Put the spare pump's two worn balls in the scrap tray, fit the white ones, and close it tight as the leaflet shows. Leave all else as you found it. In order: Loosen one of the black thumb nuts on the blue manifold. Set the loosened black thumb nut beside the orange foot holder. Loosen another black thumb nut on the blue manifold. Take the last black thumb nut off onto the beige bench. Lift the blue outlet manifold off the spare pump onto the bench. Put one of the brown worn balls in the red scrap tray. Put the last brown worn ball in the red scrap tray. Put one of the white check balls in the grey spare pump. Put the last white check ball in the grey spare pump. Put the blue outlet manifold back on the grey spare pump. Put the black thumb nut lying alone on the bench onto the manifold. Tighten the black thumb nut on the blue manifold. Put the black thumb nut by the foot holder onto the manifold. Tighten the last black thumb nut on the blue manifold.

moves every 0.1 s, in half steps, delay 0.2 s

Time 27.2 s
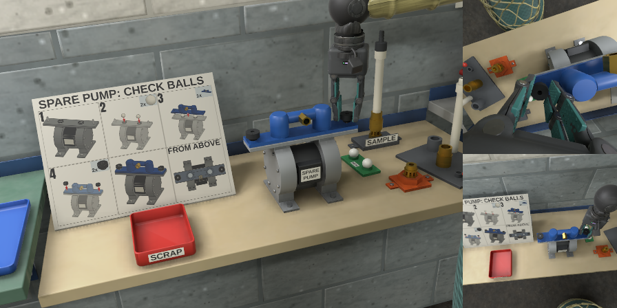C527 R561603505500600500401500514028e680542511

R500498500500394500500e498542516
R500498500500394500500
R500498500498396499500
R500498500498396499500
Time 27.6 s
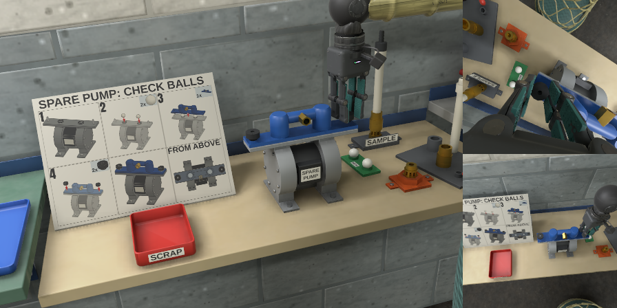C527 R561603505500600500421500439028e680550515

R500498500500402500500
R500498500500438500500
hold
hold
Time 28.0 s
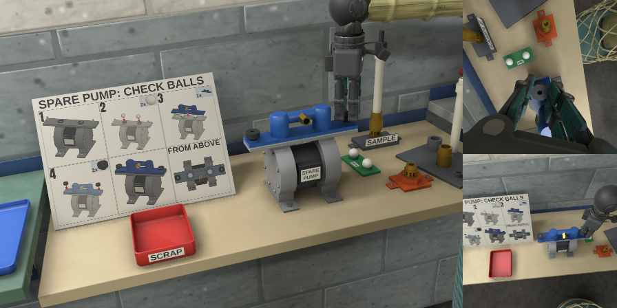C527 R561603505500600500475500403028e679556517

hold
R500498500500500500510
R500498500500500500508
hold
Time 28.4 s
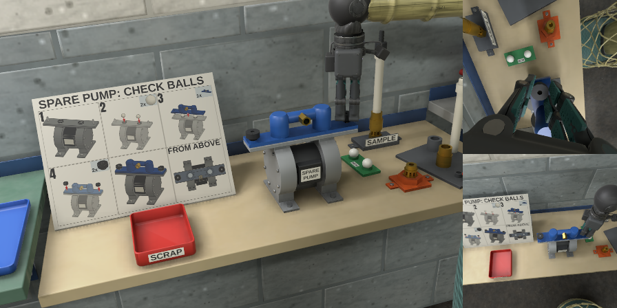C527 R561603505500600500476500403035e679556517

hold
R498500499500524500500
R499500498500566500500e501486496
R499498498500594500500
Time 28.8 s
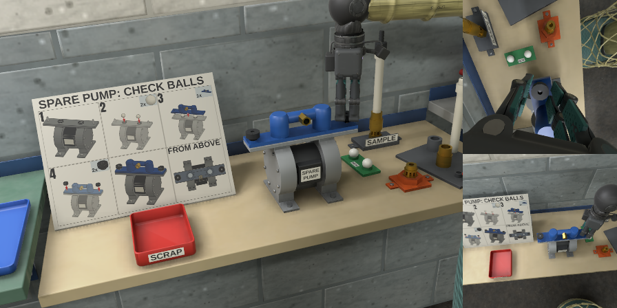C527 R561603505500600500469500405036e679555516

R498498499500604500500
R498498499500606500500
R499500498500604500500
R501500498500604500500
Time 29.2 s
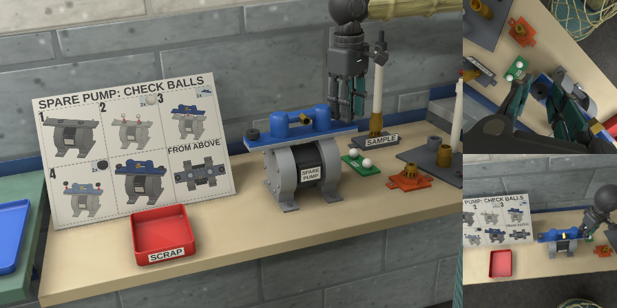C527 R561603505500600500412500452036e680548514

R500498500502604501500e502468486
R500498500502604501500
R500500500500604500500
R500500500500606500500
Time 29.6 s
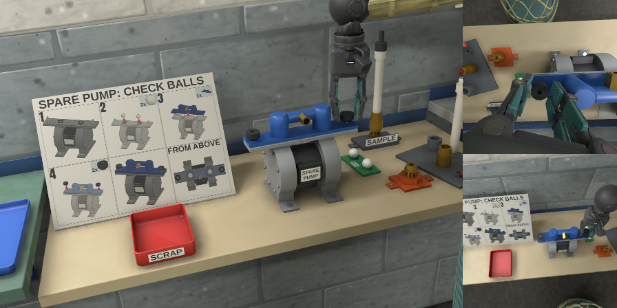C527 R561603505500600500404500528036e680541511

R500498500500606500500
R500498500500604500500
R500498500500604500500
R500500500500604500500
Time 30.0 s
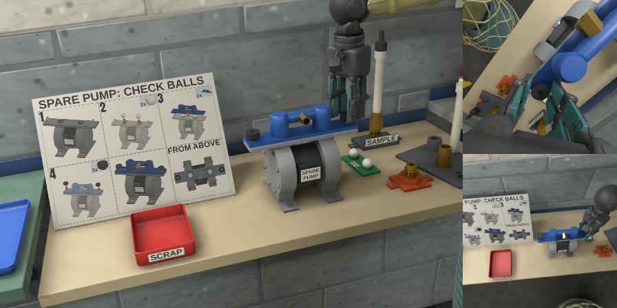C527 R561603505500600500453500588036e679531506

R500500500500604500500
R500498500501604498500
R501498498501604498500
R499498498502604501500
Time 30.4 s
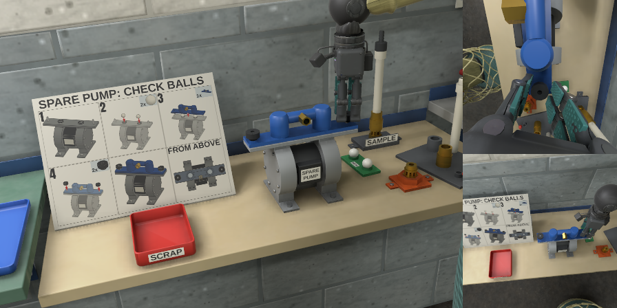C527 R561603505500600499529501596036e677521500

R500500500502604501500
R500500500502604501500
R500500500500604500500
R500498500501606498500
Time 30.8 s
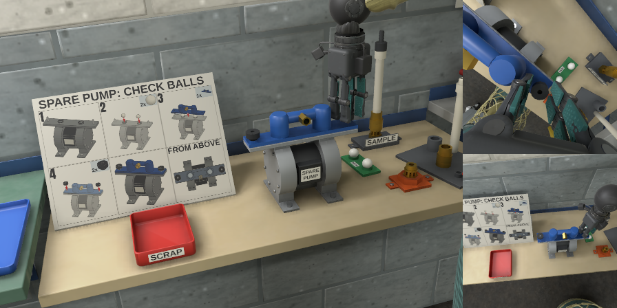C527 R561603505500600500589500546036e674509492

R500498500501606498500
R500498500502604501500
R500498500502604501500
R500498500500604500500
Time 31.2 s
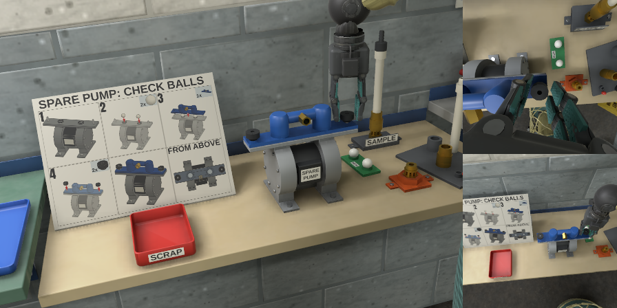C527 R561603505500600500595500469036e667498481

R500500500500604500500
R500500500502580499500
R500498500502538499500
R500498500500510500500
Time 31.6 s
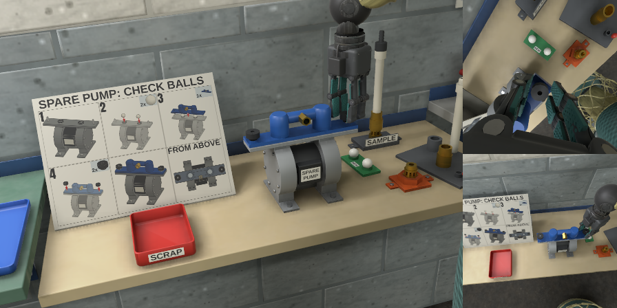C527 R561603505500600500551500414036e659488469

hold
hold
R499500498500498500482
hold
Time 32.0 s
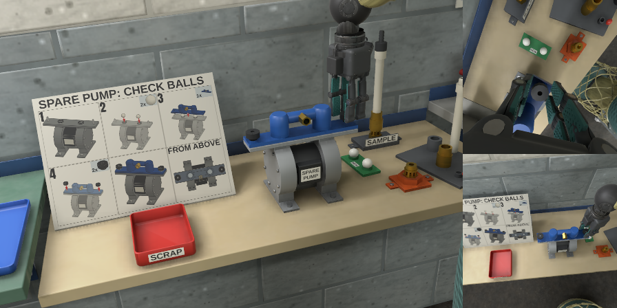C527 R561603505500600500547500412036e658487468

hold
hold
R500500500500476500500
R500500500500434500500
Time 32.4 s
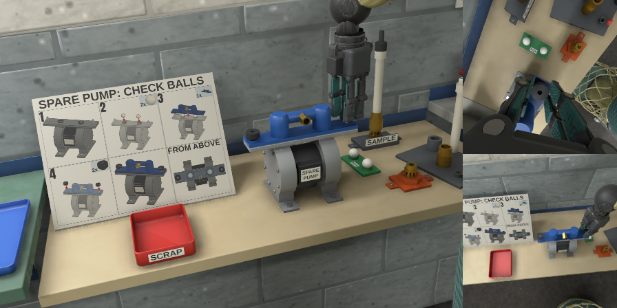C527 R561603505500600500547500412028e659488468

R500500500500406500500
R502500501498396499500
R502500501498394499500
R502500501498394499500
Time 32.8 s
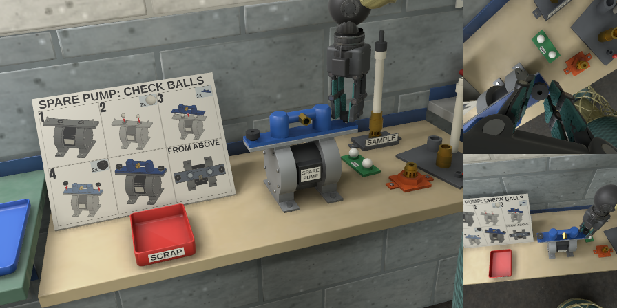C527 R561603505500600501590500455028e666496479

R502500501498396499500
R502500501498396499500
R502500499498394499500
R502500499498396499500
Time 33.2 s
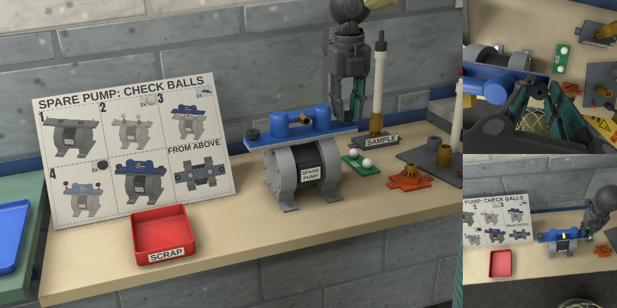C527 R561603505500600501595500533028e673508490

R502500499498396499500
R502500499498394499500
R502500501498394499500
R504500501499396498500
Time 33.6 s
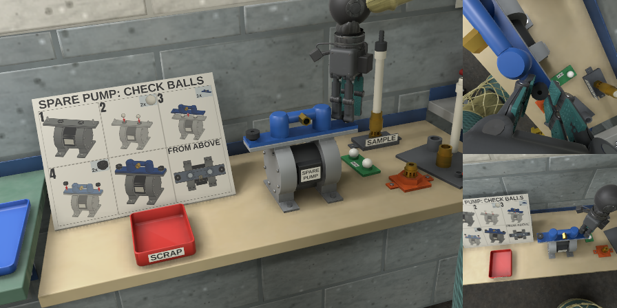C527 R561603505499600501543500590028e678519499

R504500501499396498500
R504500501498396499500
R504500501498394499500
R502500501499394498500
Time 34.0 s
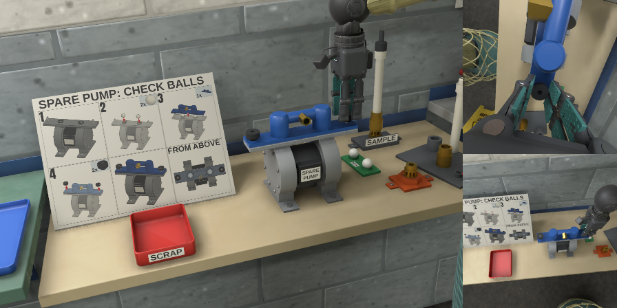C527 R561603505499600501466499594028e680530505

R502500501499396498500
R502500501498396499500
R502500501498396499500
R502500501501394498500
